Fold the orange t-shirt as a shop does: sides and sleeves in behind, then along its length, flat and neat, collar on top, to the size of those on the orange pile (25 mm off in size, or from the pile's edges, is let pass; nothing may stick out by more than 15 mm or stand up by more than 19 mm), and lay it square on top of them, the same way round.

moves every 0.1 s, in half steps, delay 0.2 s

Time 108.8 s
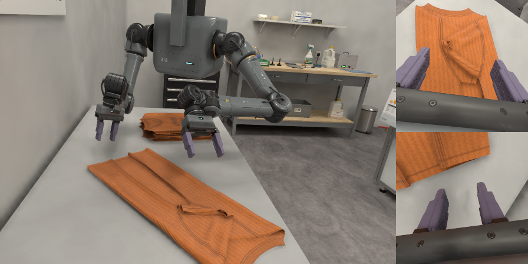C520 R422615518483598487421479442045e421601606 L519595456530561427413486453094e585573528

L548500506500492500500 B500500480
L543500507500492500500 B500500481
L540500507500492500500 B500500482
L535500506500494500500 B500500484
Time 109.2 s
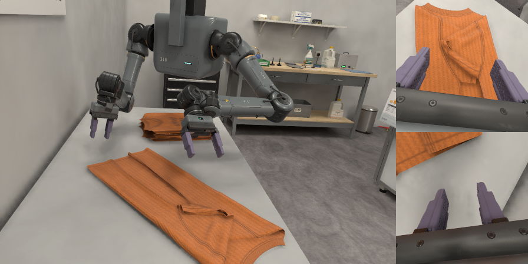C520 R416615522482598488418479447045e420601610 L519596456530561427413486453094e586571526

L528498504500496500500 B500500487
L522500503502496499500 B500500490
L518500501 B500500492
L511500501500498500500 B500500495
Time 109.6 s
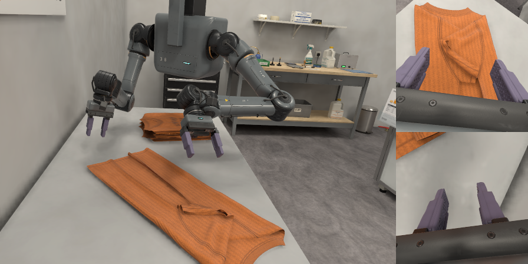C520 R411615526482598489415479451045e419601613 L518595456529562427413486453094e586570524

hold
L501500502
hold
hold
